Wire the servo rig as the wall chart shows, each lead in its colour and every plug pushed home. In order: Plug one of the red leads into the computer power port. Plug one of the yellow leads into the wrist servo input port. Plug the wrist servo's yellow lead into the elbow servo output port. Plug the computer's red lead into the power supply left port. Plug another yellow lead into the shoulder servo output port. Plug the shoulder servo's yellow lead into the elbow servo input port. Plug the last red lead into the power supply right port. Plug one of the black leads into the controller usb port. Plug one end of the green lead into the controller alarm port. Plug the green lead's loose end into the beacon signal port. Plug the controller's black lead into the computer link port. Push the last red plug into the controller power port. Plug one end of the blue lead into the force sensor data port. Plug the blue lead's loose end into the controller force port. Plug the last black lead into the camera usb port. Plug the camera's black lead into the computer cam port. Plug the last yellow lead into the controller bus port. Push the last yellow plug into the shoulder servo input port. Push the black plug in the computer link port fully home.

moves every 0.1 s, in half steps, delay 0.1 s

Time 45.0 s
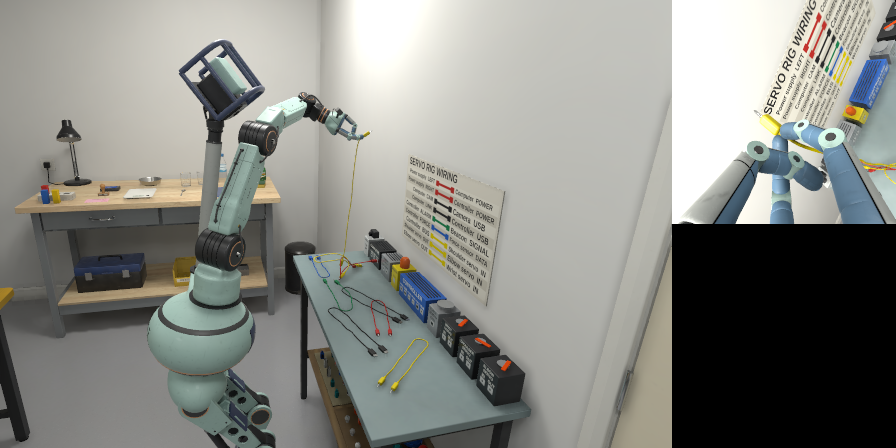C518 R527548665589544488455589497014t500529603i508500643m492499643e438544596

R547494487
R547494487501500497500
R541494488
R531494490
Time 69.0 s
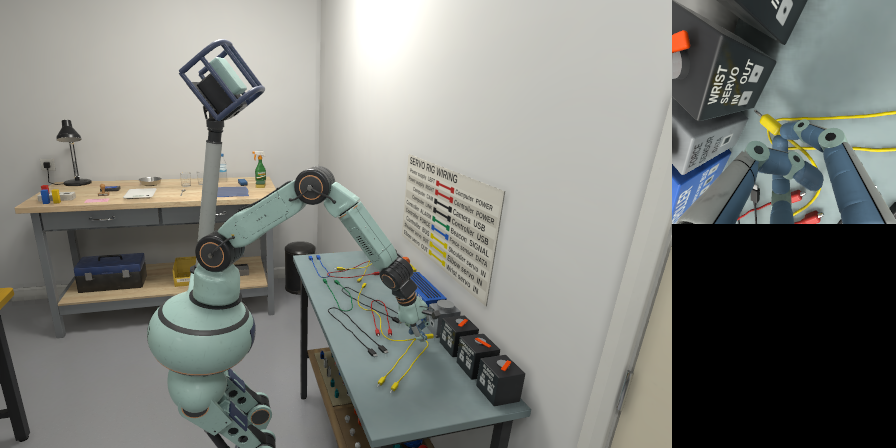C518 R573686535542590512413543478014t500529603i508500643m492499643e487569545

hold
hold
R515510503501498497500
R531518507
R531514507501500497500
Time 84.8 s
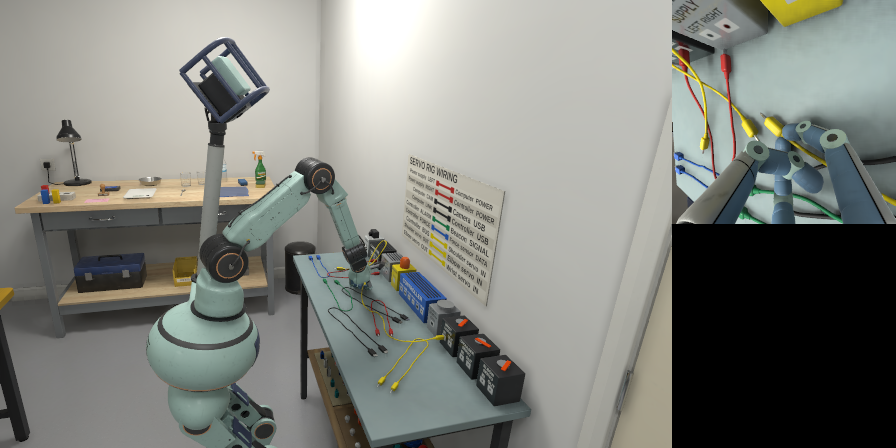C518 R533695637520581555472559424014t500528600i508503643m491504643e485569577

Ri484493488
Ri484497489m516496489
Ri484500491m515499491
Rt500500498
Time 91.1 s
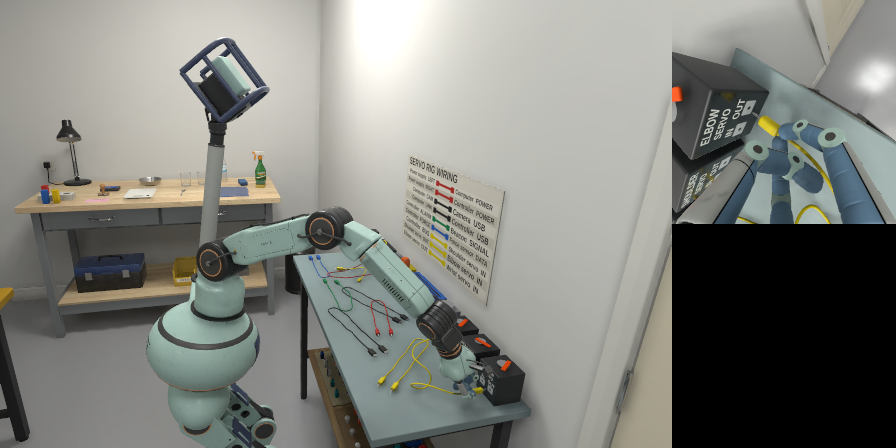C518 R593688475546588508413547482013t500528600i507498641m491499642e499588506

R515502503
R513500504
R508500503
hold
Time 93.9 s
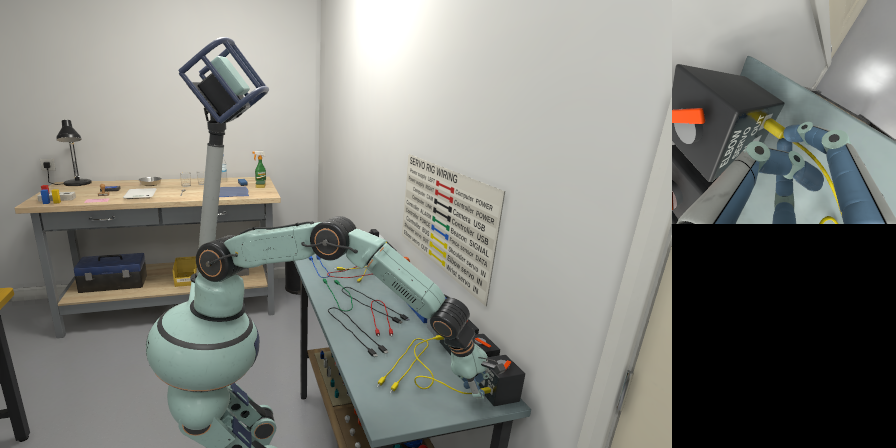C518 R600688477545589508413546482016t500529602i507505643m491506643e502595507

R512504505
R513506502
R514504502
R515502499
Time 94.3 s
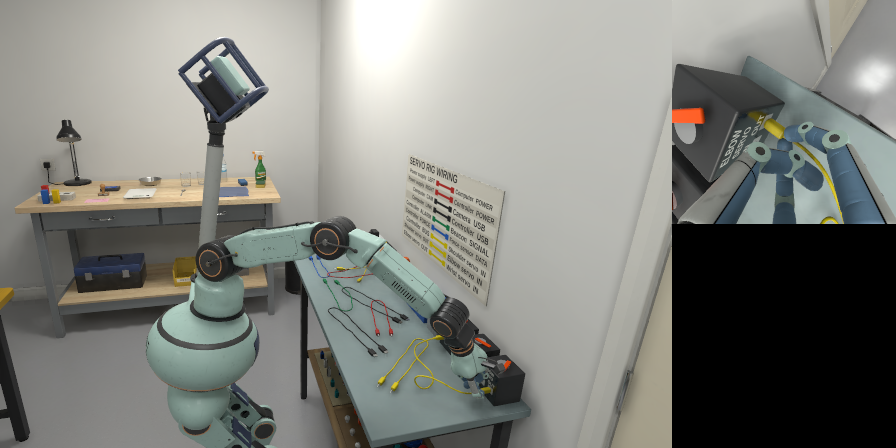C518 R600688477545589508413546482016t500529602i507505642m491506643e502595507

hold
R513502502
R513502504
hold
hold
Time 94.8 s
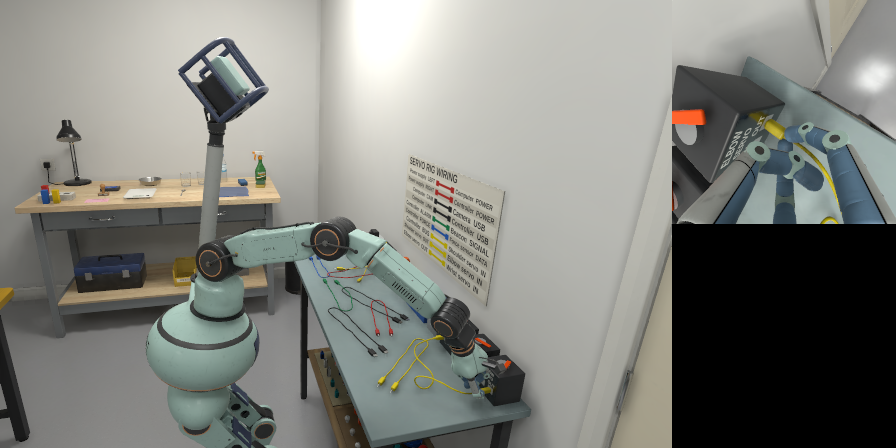C518 R600688477545589508413545482017t500529602i507506643m491507643e502595507

R510504502
R505504502
R500504500
R497502499
R495502498
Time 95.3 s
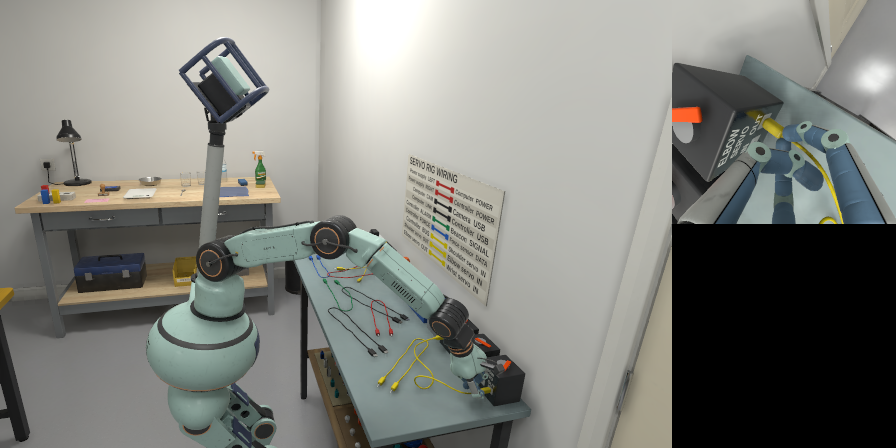C518 R599688477545589508413546482015t500529602i507503642m491504643e502594507

R495500498
R496500497
R496500497
R496500497
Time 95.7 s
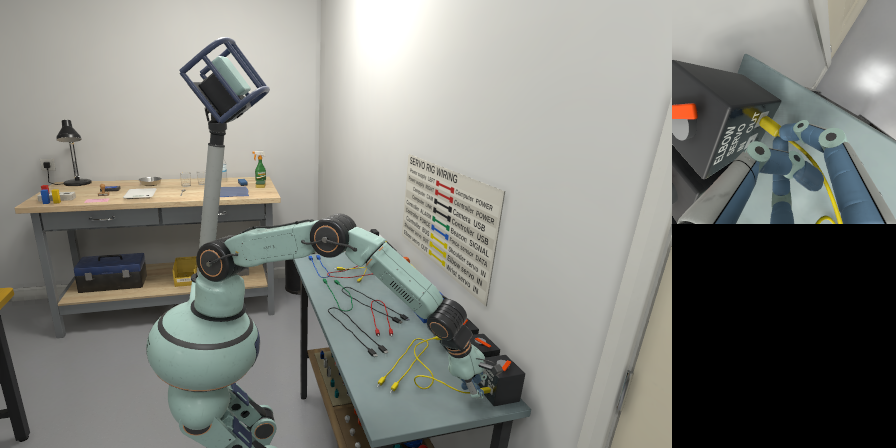C518 R598688477546589508413546482014t500529602i507499641m491500642e501593507

Ri486499492
R497498499
Rm516497490
Ri487500493
Rt500499498i512507503m491505499
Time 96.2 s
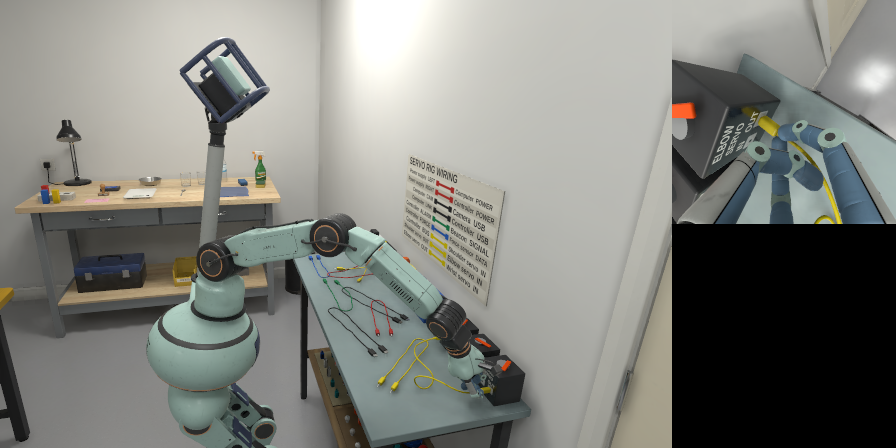C518 R598688477546589508413546482014t500529602i506498641m491499642e501593507

Ri511506502m492505499
Ri511506502m492505499
Ri509506503m492506503
Ri502505504m499504505
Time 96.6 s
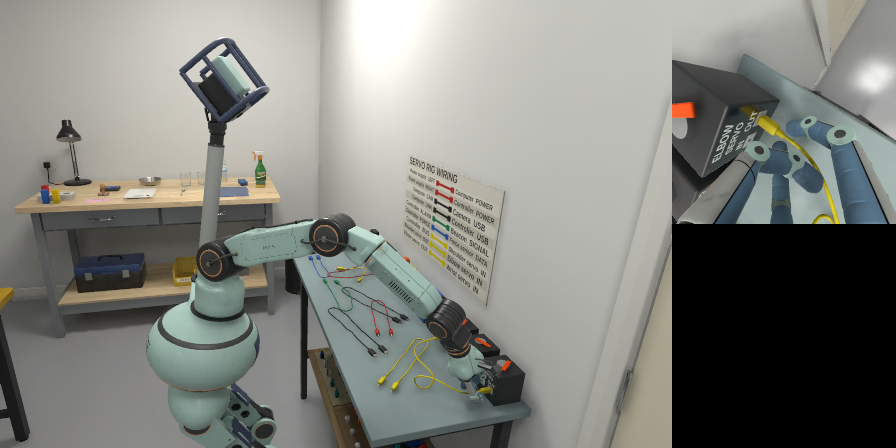C518 R598688476546589508413546482024t500528600i516504643m485503640e501593507

Rt500501501i498503503m503502503
Rt500501502m504501503
Ri497500500m502501502
Ri498500500
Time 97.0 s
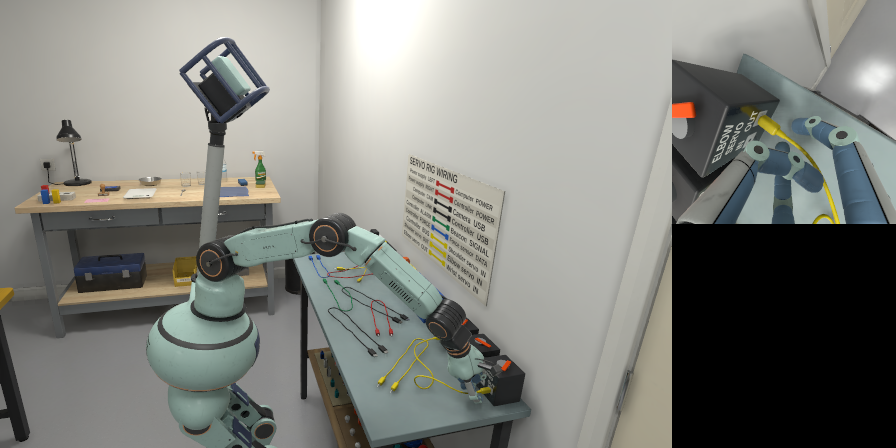C518 R598688476546589508413546482027t500528601i517508646m484507645e501593507

hold
hold
R489480497
R477460494
R467454493
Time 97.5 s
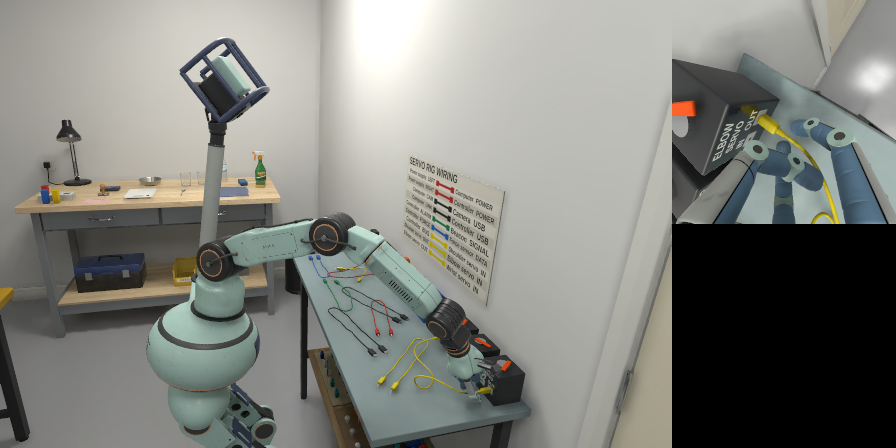C518 R597687476546589508413546482027t500529602i515508646m484508646e500591507

R464456492
R466460491
R470470491
R476478492
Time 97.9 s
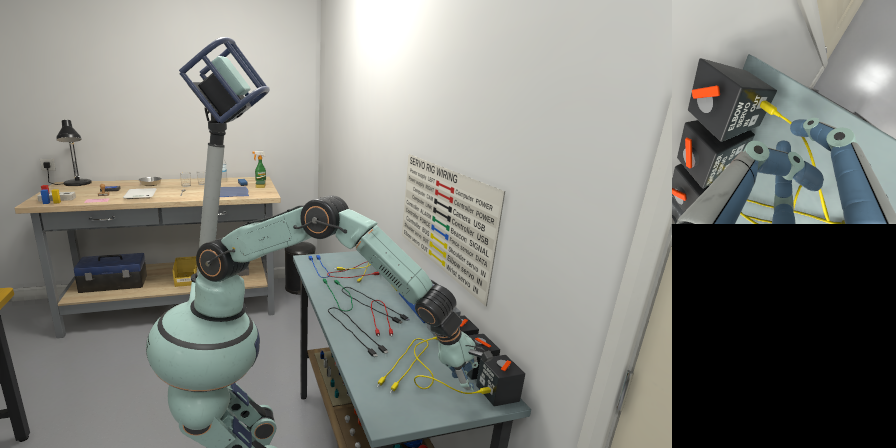C518 R590677474546588508413547482027t500529602i515508646m484508646e495580507

R482484496
R492490497
hold
hold
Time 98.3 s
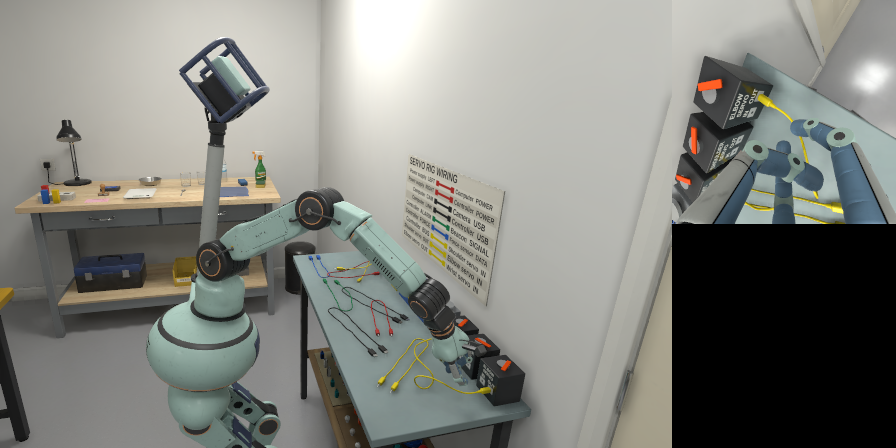C518 R586673473546589508413546482027t500529602i515508646m484508646e492576508

hold
hold
B500504500
B500510500
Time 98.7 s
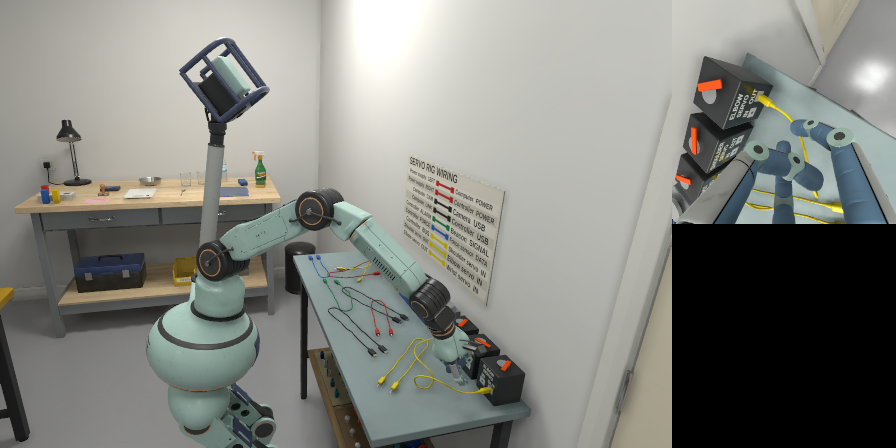C518 R586673473546589508413546482027t500529602i515508646m484508646e492576508

B500516500
R497498504 B500522500
B500527500
B500531500
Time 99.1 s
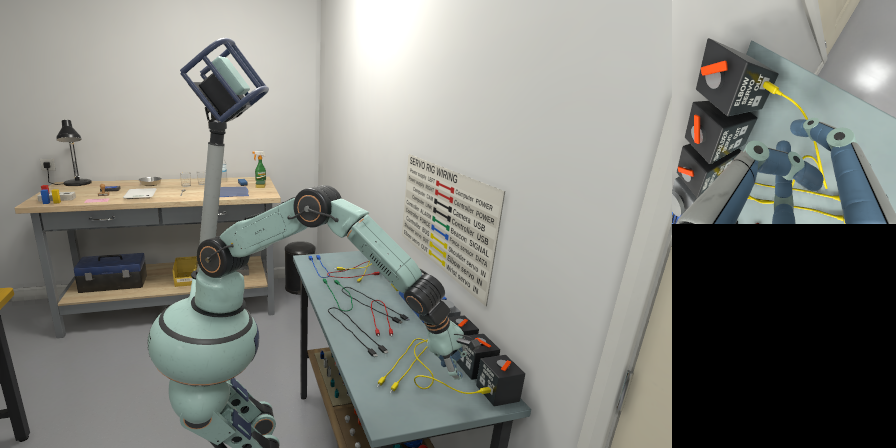C518 R584673481546589508413546482027t500529602i515508646m484508646e490576514

B500533500
B500533500
B500532500
B501530500
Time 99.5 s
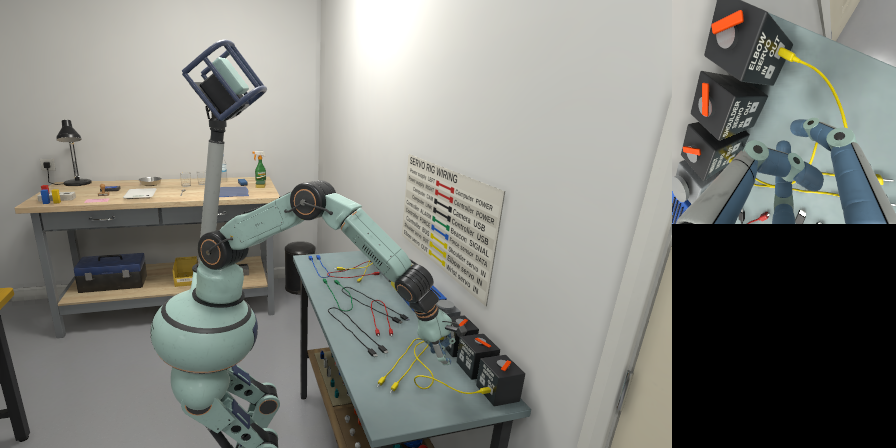C518 R580673495546589508413546482027t500529602i515508646m484508646e487576528

B501526500
B500520500
B500514500
B500508500
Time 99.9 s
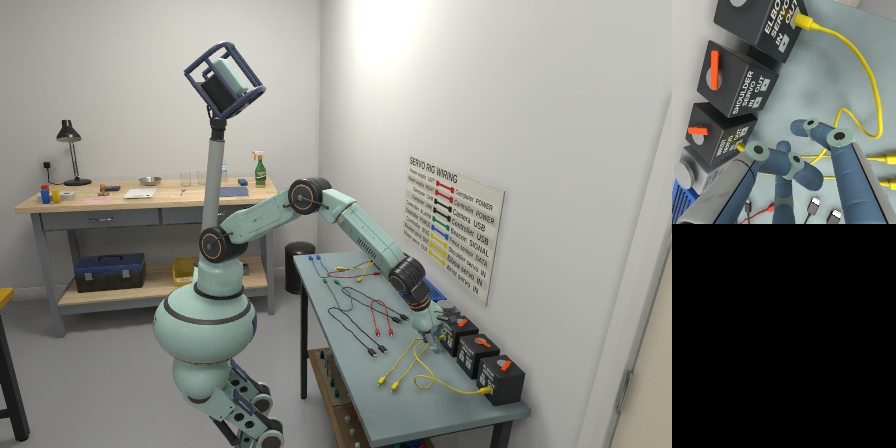C518 R577673506546589508413546482027t500529602i515508646m484508646e484576539

hold
hold
hold
hold
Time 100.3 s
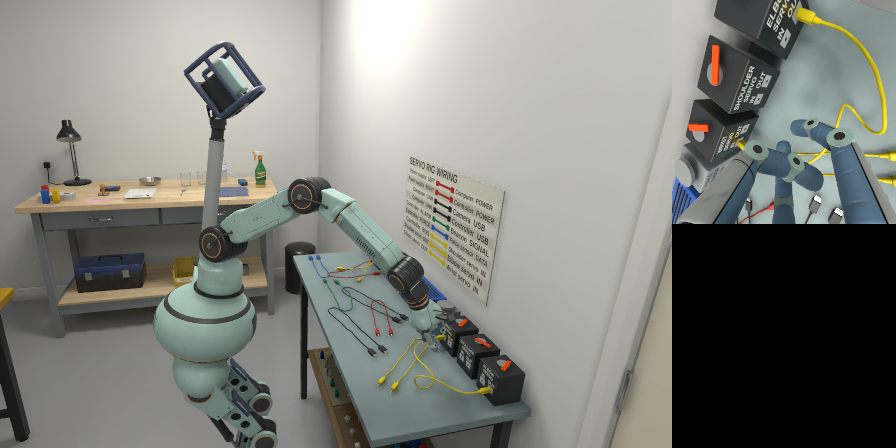C518 R577673506546589508413546482027t500529602i515508646m484508646e483576541

hold
hold
hold
R492502529503502501500
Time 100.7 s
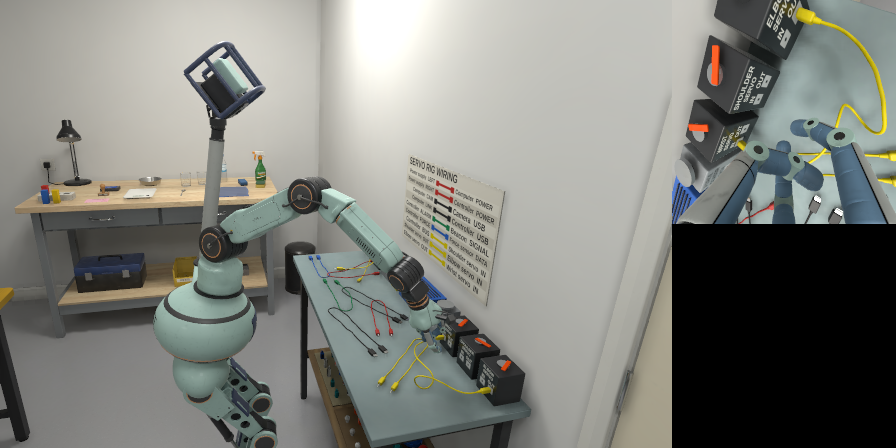C518 R577673507546589508413546482027t500529602i515508646m484508646e483576541

R486506559
R480506583504504500500
R477508598505504502500
R476506601505502502500
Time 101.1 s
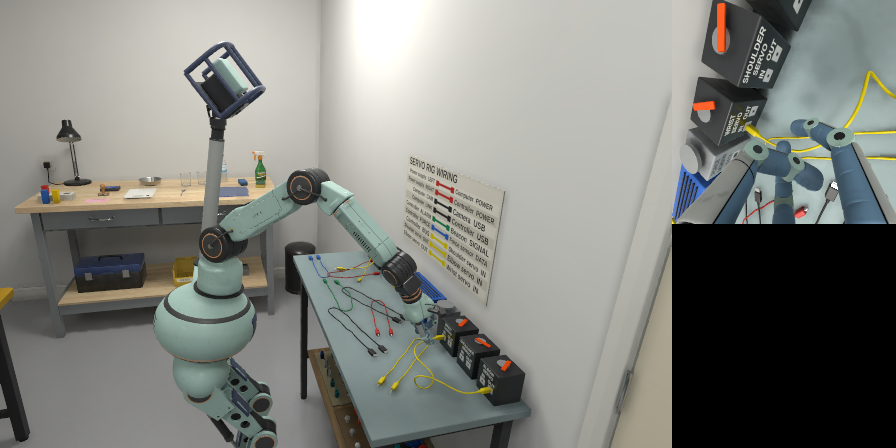C518 R574674521546588509413547485027t500529602i515508646m484508646e482571547

R476506601505502502500
R476506601
R475504603503500501500
R475502603
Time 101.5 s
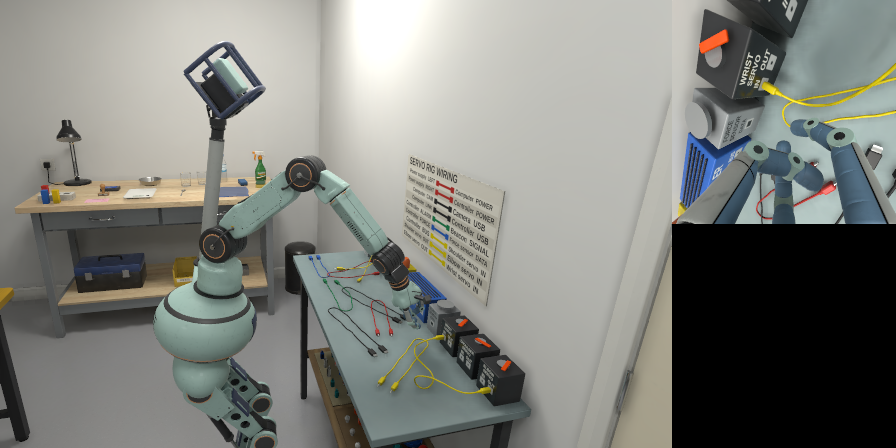C518 R569676543545588511412546488027t500529602i515508646m484508646e479563557

R476502601503498501500
R474502602
R476500601502496499500
R475500603
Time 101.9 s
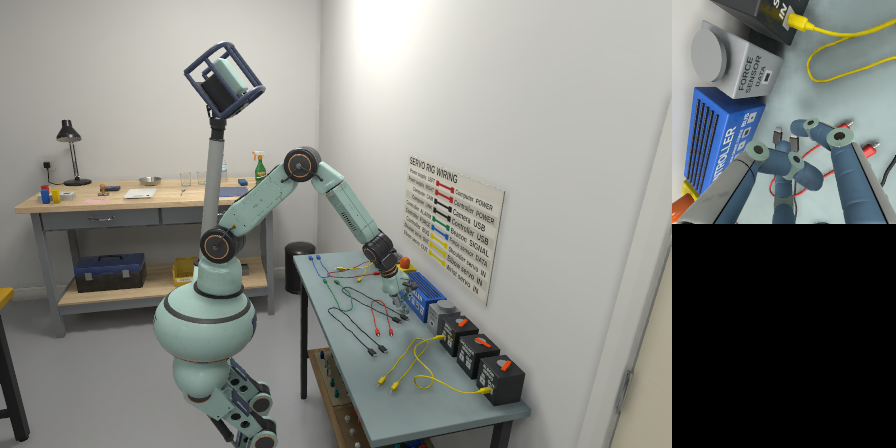C518 R563676566545588512412547487027t500529602i515508646m484508646e476558568

R474502602501494497500
R474500602501494497500
R474500602501494497500
R476500601501494497500
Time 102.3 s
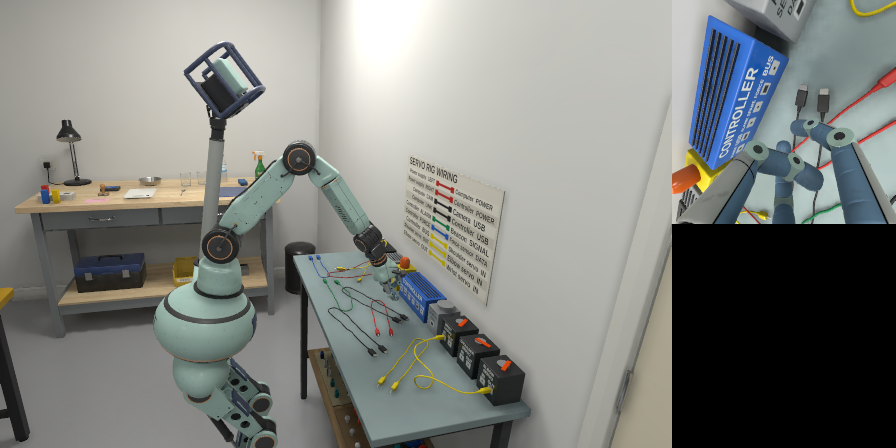C518 R558676589547587514414549484027t500529602i515508646m484508646e473555578

R477500602501494497500
R474500602500494496500
R474500602500492496500
R475498603500492496500
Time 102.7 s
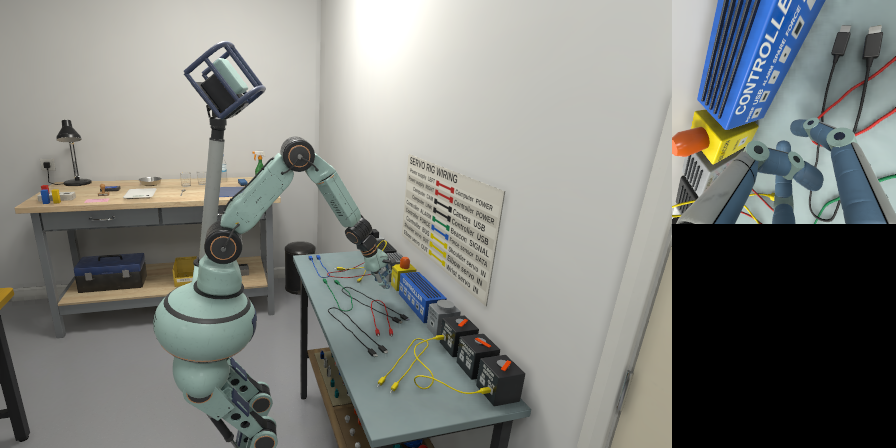C518 R552676612549586516416551480027t500529602i515508646m484508646e470554587

R476500601502494495500
R476504601502494495500
R478508600502494495500
R479514601502496495500
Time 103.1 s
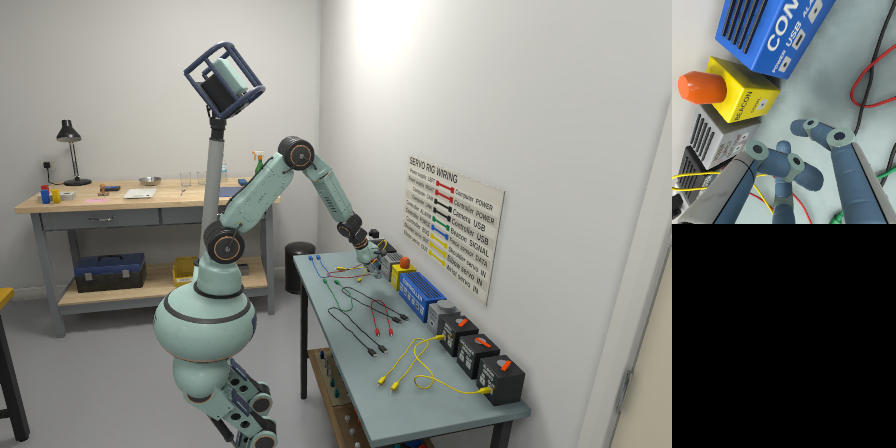C518 R547677634551584519420554476027t500529602i515508646m484508646e468555597

R479520601500496496500
R479526599499498494500
R482530591499500494500
R484530578500498496500
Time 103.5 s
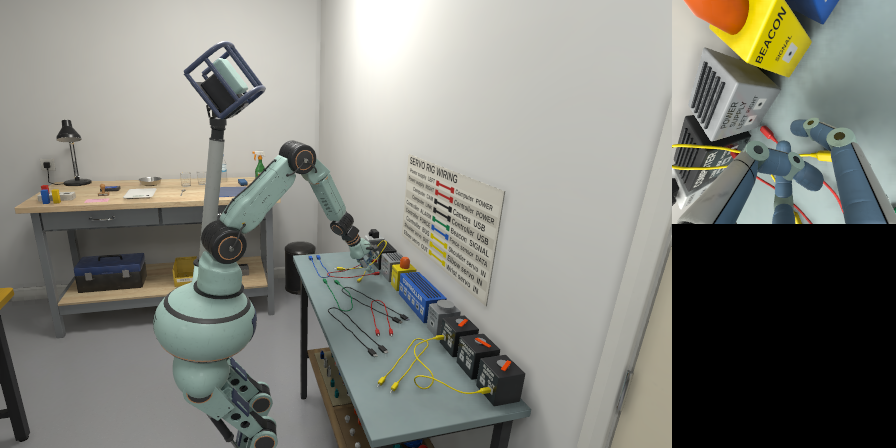C518 R542682656554582519422557474027t500529602i515508646m484508646e468560609

R487530566500500496500
R491524548
R493514533501500497500
R496506518
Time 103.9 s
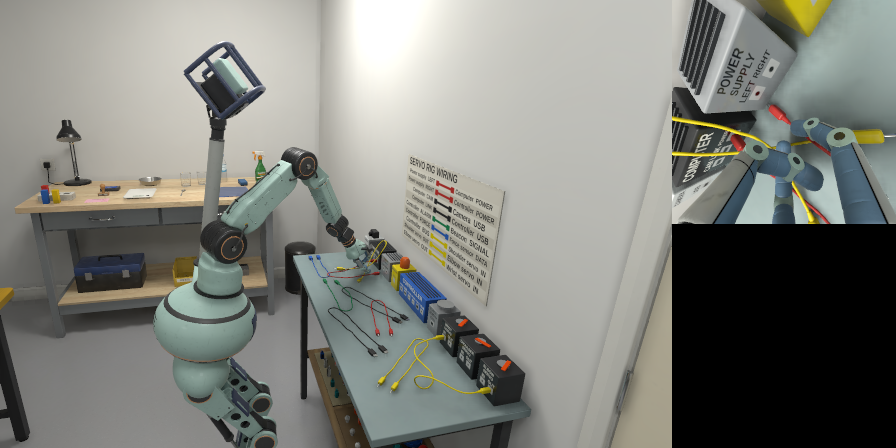C518 R540688669556581519424559474027t500529602i515508646m484508646e469568619

hold
hold
hold
hold
R523500497
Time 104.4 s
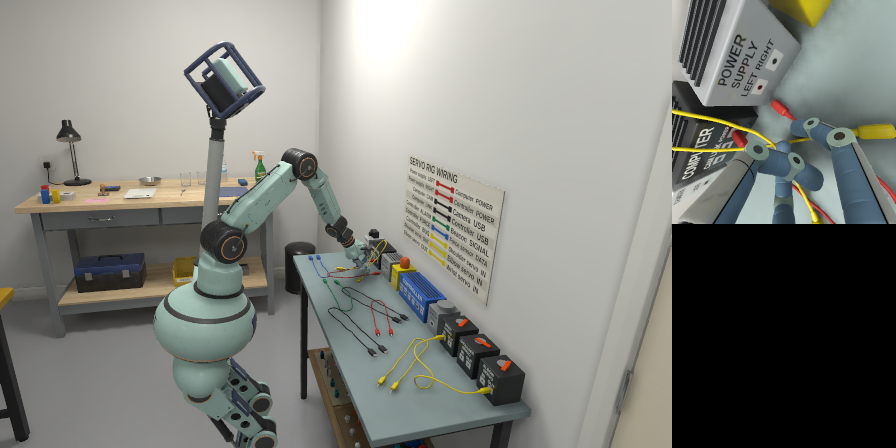C518 R540689670557580519424560474027t500529602i515508646m484508646e469569620

R543502496
R535512498
R517522498
R506522499
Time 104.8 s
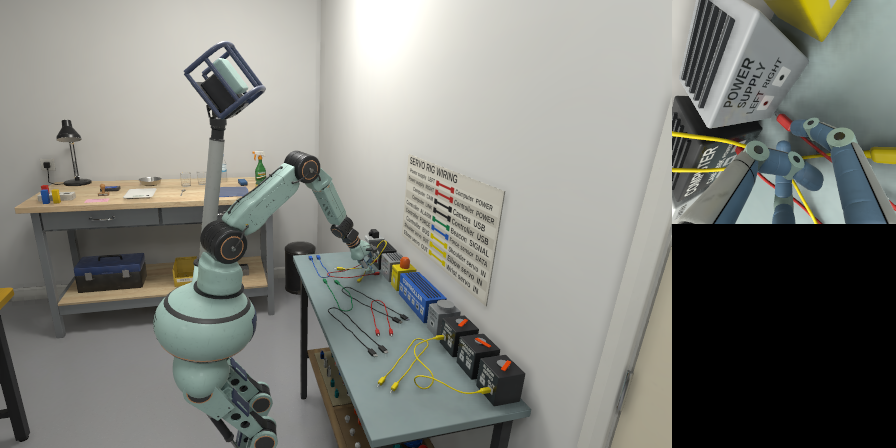C518 R546690670557580519424560474026t500529602i515508646m484508646e472571620

R501516502
R500508500
R500502500
hold
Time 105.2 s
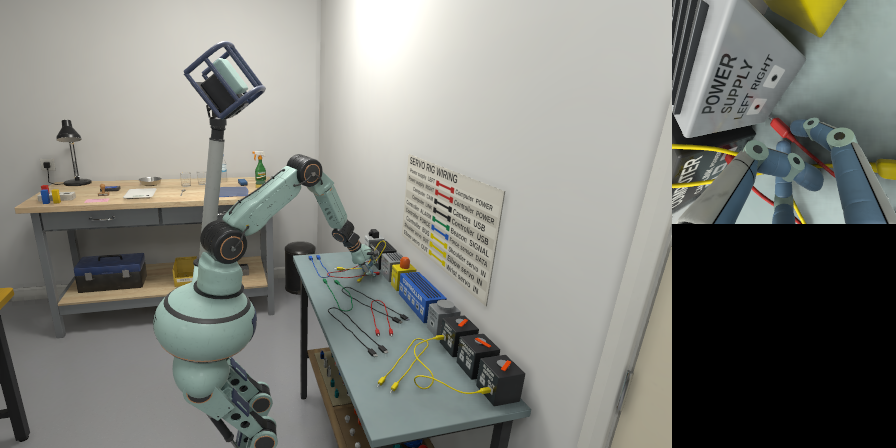C518 R546694669557580519424560474027t500529602i515508646m484508646e473574621

hold
hold
hold
hold
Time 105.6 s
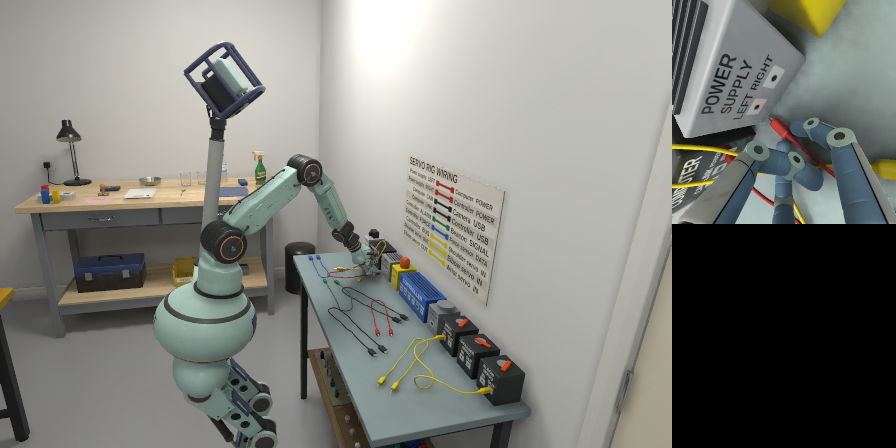C518 R546694669557580519424560474027t500529602i515508646m485508646e473574621

R500504500
R500506500
R500506500
R500506500i500502501m501502501
